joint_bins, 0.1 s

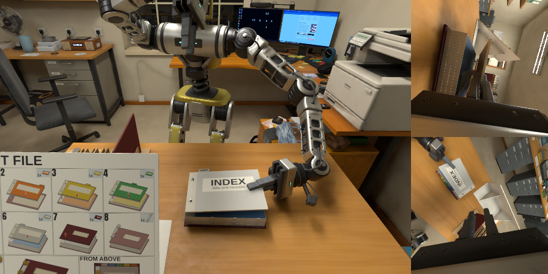R joints 116 -7 -74 79 -103 97 -5, 440 134 1211, 59 13 -80, 81 -5 59, 20. L joints 41 57 -64 52 -1 64 -31, 539 351 871, 58 -81 -8, 3 -8 100, 3. Torso joints 403. Base. Camera 995 362 1327, -80 -26 -55, -31 95 1

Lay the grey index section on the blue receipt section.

126 130 128 130 128 128 132 47 128 128 127 128 127 127 127 0 128 128 128 128
